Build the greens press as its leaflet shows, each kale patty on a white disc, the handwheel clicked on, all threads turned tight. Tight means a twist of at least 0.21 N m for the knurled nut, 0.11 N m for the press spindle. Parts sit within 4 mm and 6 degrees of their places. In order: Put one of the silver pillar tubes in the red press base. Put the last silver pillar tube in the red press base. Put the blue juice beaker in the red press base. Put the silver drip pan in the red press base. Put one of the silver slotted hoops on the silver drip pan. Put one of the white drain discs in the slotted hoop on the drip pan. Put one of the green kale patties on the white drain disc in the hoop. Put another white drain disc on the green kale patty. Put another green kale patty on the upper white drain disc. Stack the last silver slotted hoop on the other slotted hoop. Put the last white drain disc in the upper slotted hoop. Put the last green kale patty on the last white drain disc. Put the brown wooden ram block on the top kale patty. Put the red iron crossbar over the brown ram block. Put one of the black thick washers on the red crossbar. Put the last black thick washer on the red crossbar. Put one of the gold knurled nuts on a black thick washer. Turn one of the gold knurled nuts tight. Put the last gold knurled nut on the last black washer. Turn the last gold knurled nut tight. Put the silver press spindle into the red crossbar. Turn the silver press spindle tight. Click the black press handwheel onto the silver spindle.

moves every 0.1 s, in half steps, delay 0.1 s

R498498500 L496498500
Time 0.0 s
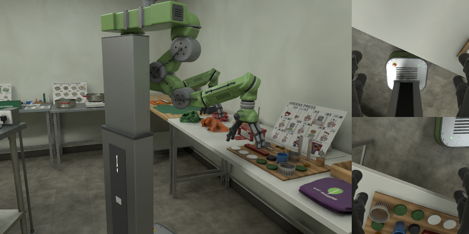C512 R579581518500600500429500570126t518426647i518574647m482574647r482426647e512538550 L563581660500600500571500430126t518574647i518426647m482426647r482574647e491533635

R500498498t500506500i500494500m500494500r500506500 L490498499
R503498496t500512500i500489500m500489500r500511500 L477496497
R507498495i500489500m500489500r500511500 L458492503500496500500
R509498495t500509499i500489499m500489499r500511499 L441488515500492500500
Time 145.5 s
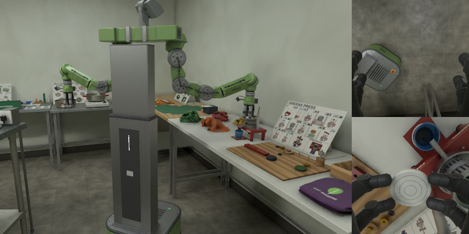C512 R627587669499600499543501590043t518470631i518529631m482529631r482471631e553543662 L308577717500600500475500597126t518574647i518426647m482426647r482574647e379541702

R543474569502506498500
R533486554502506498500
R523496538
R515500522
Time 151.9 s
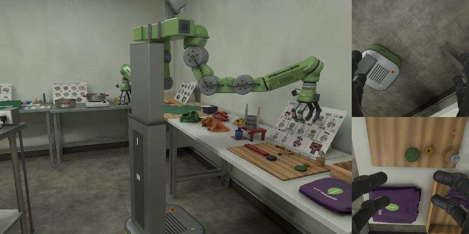C512 R656563544500600500591500543058t518463637i518537637m482537637r482463637e588524572 L405577759500600500537500593126t518574647i518426647m482426647r482574647e454541706

hold
R500512496500492500500
R500526498500482500500
R498546502500466500500
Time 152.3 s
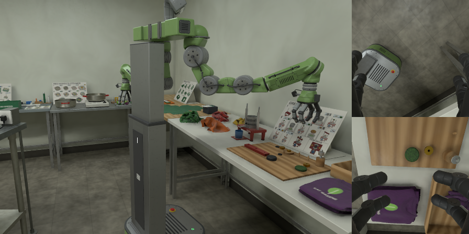C512 R656565543500600500589500546058t518463637i518537637m482537637r482463637e588524571 L406577759500600500537500593126t518574647i518426647m482426647r482574647e454541706

R500564502500452500500
R500590502500436500500
R502608500500424500500
R502620498500416500500
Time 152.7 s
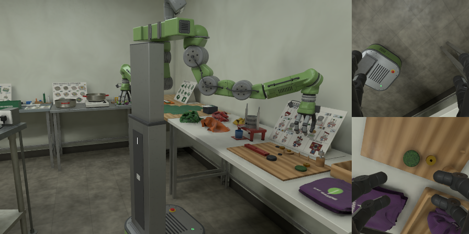C512 R656580543499600500566501575058t518463637i518537637m482537637r482463637e587530572 L405577759500600500537500593126t518574647i518426647m482426647r482574647e454541705

R504620498500416498500
R502614500500420498500
R502604502500430498500
R500586502500448498500
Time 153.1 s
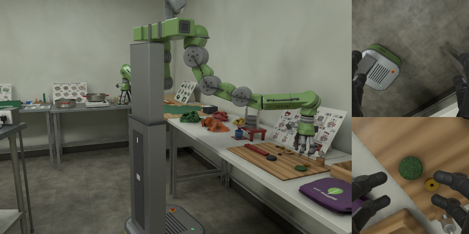C512 R657604543499600500514500599058t518463637i518537637m482537637r482463637e587539572 L406577759500600500537500593126t518574647i518426647m482426647r482574647e454541706

R500570500500466498500
R500548498500482498500
R498530498500492498500
R498514500
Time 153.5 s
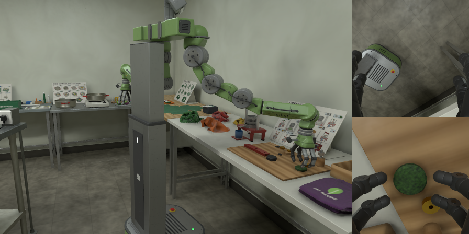C512 R658618543499600500492500600058t518463637i518537637m482537637r482463637e588541572 L406577759500600500537500593126t518574647i518426647m482426647r482574647e454541706

hold
hold
hold
R498516498t500504495i500495493m500495493r500505493
R498532498t500505493
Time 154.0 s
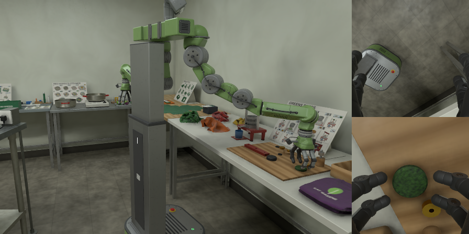C512 R658619543500600500491500600058t518463637i518537637m482537637r482463637e588541572 L406577759500600500537500593126t518574647i518426647m482426647r482574647e454541705

R498530498i500495494m500495494r500505494
R498516498i500495498m500496498r500504498
R498506500i500495500m500495500r500505500
Rt500501500i500495500m500495500r500505500
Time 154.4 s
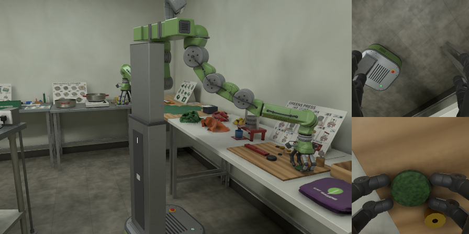C512 R658624543500600500491500600047t518468630i518531631m482531631r482469630e589541571 L406577759500600500537500593126t518574647i518426647m482426647r482574647e454541705

R498498500t500502500i500495500m500495500r500505500
Rt500503500i500500499m500499500r500499500
Rt500503500i500501500r500499500
Rt500506501m500501500
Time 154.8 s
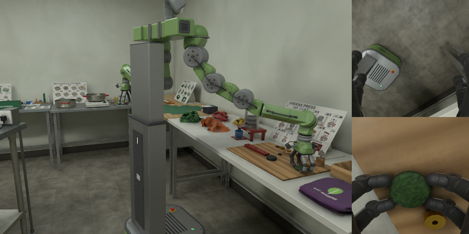C512 R658625543500600500491500600041t518470630i518527631m482527631r482472631e589542571 L406577759500600500537500593126t518574647i518426647m482426647r482574647e454541705

Rt500501500i500499500m500499499r500501499
Rt500502499i500496498m500495498r500504498
R498498500r500504499
R498486500i500496499
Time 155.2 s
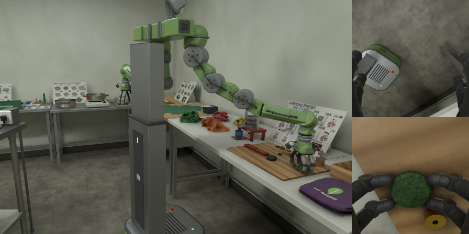C512 R658625543500600500491500600040t518472631i518528631m482528631r482471630e589542571 L406577759500600500537500593126t518574647i518426647m482426647r482574647e454541705

R500472500m500496499
R497450510500498500500
R495436525500496500500
R491434558500490500500
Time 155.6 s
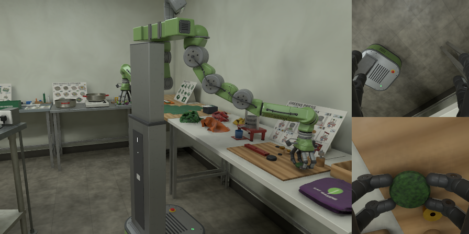C512 R658619544500600500491500600039t518472630i518527630m482526630r482472630e588542572 L406577759500600500537500593126t518574647i518426647m482426647r482574647e454541705

R487442588500484500500
R484446613500478502500
R483446625500476502500
R484446631502474502500
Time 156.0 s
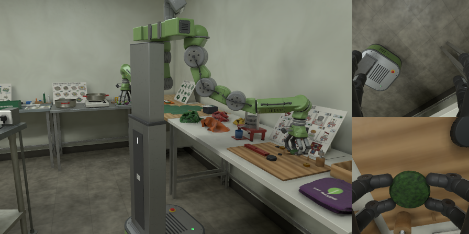C512 R655607559500600499481501598039t518472630i518527630m482526630r482472630e581545581 L406577759500600500537500593126t518574647i518426647m482426647r482574647e454541705

R482448631502472502500
R482448629502472502500
R482448629502472502500
R483448629502470502500
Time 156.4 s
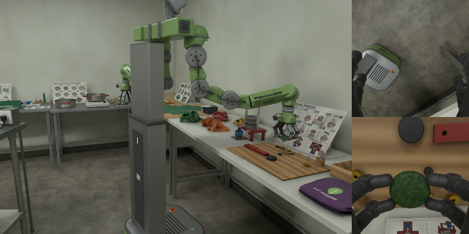C512 R652596586500600499463501593039t518472630i518527630m482526630r482472630e576546592 L406577759500600500537500593126t518574647i518426647m482426647r482574647e454541705

R483448629500470502500
R483448629500470502500
R483446629502470500500
R481446627502470500500
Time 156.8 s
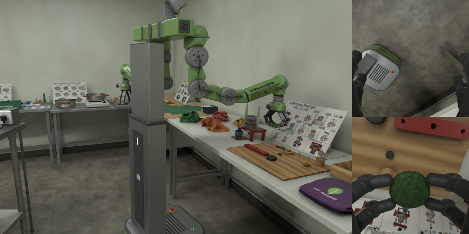C512 R648586612500600499444501583039t518472630i518527630m482526630r482472630e574542602 L405577759500600500537500593126t518574647i518426647m482426647r482574647e454541705

R481448627502472500500
R483448625502472502500
R483448625502472502500i500498500m500497500
R483450625500474500500
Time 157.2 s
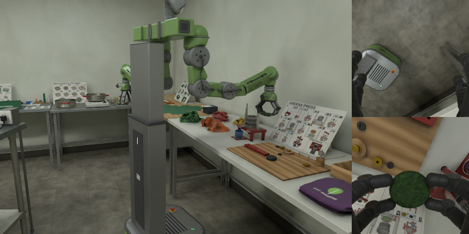C512 R644575639500600500428500570039t518472630i518527630m482526630r482472630e575535613 L405577759500600500537500593126t518574647i518426647m482426647r482574647e454541705

R483456627500474500500
R481470627502474500500
R481488627502476500500
R484510613502480500500
